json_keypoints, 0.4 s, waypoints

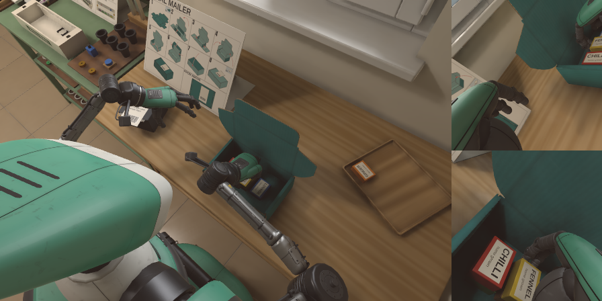R 431 18 38, 7 -7 -100, 100 4 6, 51, tips 15 12 124, 24 78 125, 6 78 125, -10 43 56, -22 42 51. L 420 275 127, 15 -10 -98, -81 56 -18, 96, tips 16 3 124, 21 -98 126, 0 -119 121, -12 -99 122, -28 -98 106. Base. Camera 142 -258 870, 33 39 -86, 65 -75 -9
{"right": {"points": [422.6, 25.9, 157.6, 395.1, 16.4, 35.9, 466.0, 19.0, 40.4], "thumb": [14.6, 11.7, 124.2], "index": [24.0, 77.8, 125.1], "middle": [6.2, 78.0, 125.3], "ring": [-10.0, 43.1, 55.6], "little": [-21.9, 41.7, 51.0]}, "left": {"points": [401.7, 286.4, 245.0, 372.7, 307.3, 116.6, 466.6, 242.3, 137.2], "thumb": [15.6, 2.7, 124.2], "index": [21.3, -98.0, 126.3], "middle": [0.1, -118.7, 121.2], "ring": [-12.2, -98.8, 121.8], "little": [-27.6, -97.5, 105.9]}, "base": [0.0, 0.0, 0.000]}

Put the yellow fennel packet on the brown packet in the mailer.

{"right": {"points": [422.7, 25.6, 153.5, 391.8, 15.6, 31.8, 468.6, 18.5, 36.4], "thumb": [14.8, 8.3, 124.2], "index": [24.0, 80.9, 125.2], "middle": [6.3, 81.1, 125.4], "ring": [-10.2, 43.4, 55.5], "little": [-21.3, 41.2, 51.8]}, "left": {"points": [402.5, 286.6, 245.3, 373.9, 308.2, 117.0, 466.7, 241.9, 137.5], "thumb": [15.5, 1.9, 124.4], "index": [21.3, -97.3, 126.7], "middle": [0.5, -118.1, 121.2], "ring": [-12.3, -99.3, 121.8], "little": [-27.8, -98.6, 105.4]}, "base": [0.3, 0.0, 0.000]}
